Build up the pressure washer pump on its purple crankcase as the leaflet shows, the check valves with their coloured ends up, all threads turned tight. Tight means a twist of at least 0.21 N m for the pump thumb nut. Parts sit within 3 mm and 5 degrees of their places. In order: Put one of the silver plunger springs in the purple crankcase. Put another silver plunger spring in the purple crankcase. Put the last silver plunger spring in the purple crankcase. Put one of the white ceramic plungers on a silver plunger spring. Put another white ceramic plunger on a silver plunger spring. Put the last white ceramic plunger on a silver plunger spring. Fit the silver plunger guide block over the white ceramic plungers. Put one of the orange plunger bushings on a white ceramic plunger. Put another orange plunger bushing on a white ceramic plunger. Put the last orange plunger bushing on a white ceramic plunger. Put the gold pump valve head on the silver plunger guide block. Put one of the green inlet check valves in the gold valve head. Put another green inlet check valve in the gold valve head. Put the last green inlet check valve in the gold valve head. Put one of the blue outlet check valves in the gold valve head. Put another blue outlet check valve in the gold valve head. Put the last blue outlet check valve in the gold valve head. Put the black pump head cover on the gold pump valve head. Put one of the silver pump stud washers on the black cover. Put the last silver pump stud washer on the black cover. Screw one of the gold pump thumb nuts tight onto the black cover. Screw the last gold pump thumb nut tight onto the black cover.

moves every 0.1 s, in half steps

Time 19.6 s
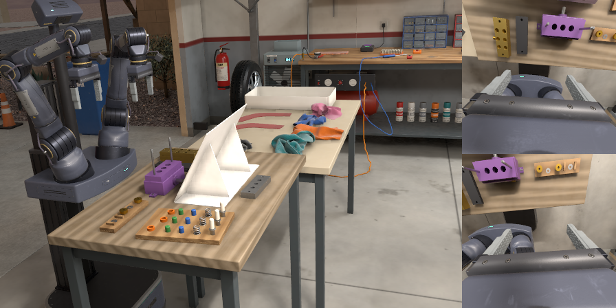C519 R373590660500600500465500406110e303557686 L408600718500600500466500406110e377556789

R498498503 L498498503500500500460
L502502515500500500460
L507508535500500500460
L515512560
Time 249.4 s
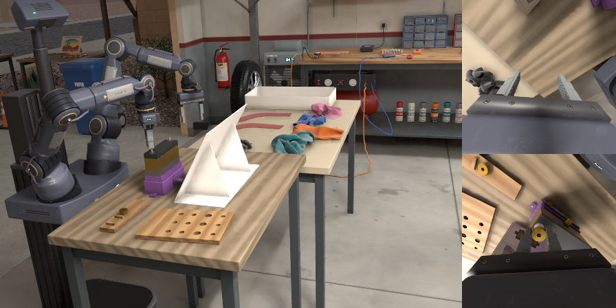C519 R419635670500600500467500594027e365581614 L449639767500600500410500457074e375558777

R494502499
R496508500
R497510498
R498510499
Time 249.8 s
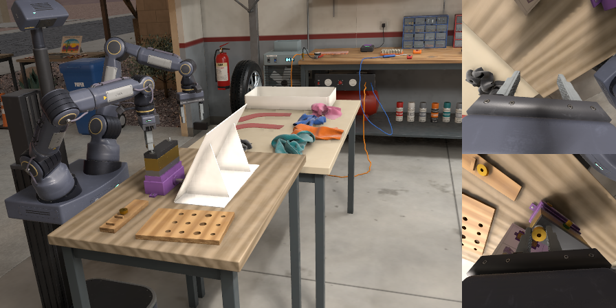C519 R418637670500600500467500594027e364581613 L449639767500600500410500457074e375558777

R498510499
R498498499
hold
hold
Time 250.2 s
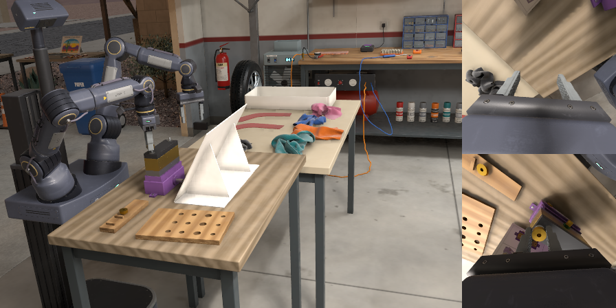C519 R419637670500600500467500594027e364581613 L449639767500600500410500457074e375558777

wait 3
R498500499
R499500497
R500500500
hold
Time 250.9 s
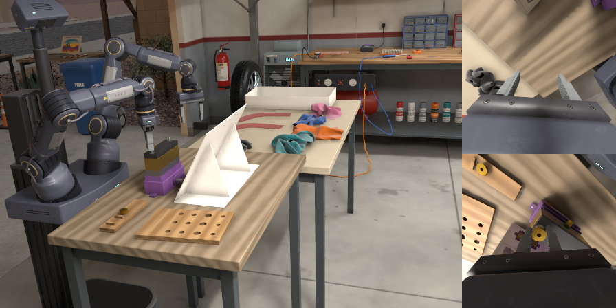C519 R419637670500600500467500594027e365581614 L449639767500600500410500457074e375557777

R497500501
R495500501
hold
R494498499
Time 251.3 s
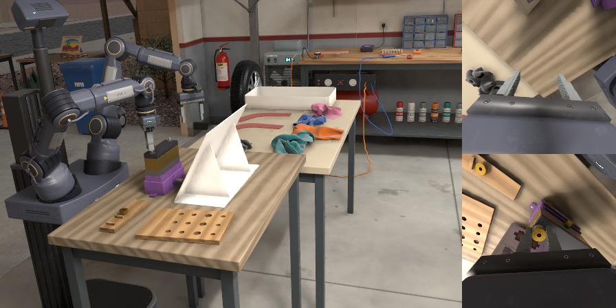C519 R419637671500600500467500594027e365581614 L449639767500600500410500457074e375558777

R492498498
hold
R491498495
hold
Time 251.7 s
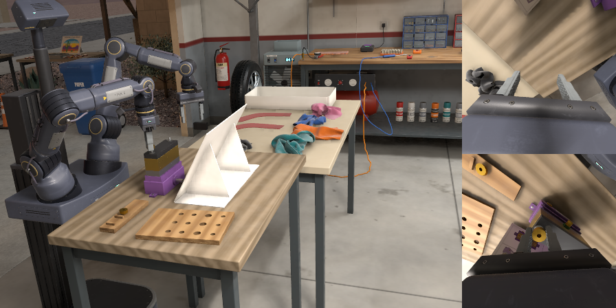C519 R418637670500600500467500594026e364581613 L449639767500600500410500457074e375557777

R496498495
R497498493
hold
R498500496
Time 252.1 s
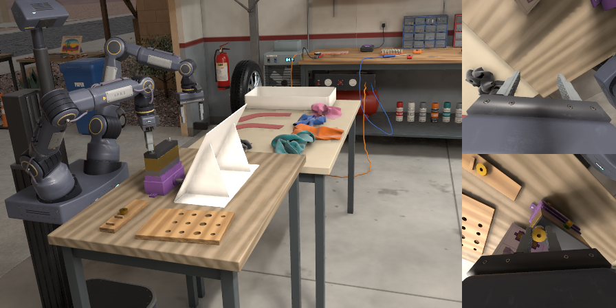C519 R418637670500600500467500594026e364581613 L449639767500600500410500457074e375557777

R498500499
R499500502
hold
R497500501
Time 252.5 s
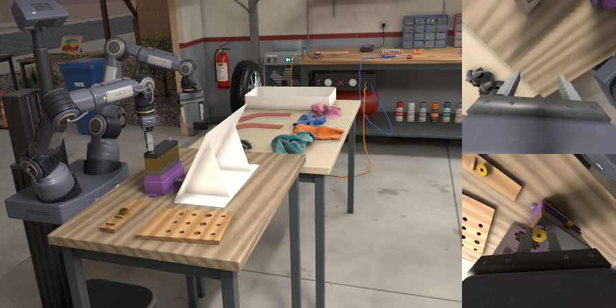C519 R418637670500600500467500594026e364581613 L449639767500600500410500457074e375557777

hold
hold
R498502499
R498506499
R498508499
R498498499
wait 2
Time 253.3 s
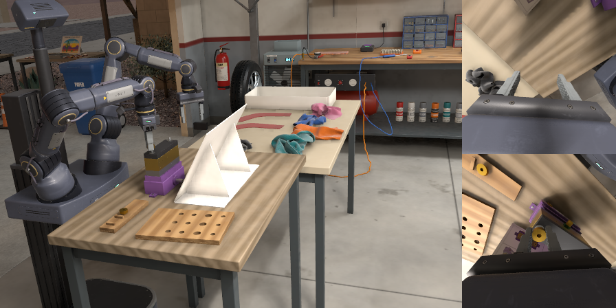C519 R419637670500600500467500594026e364581613 L449639767500600500410500457074e375558777

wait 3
R498500499
hold
R500500500
hold
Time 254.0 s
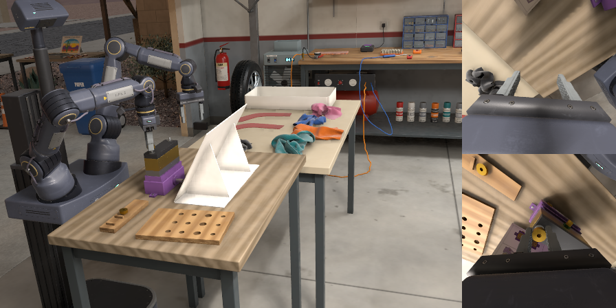C519 R419637670500600500467500594026e365581614 L449639767500600500410500457074e375558777

R497500501
hold
R495500501
R493498500
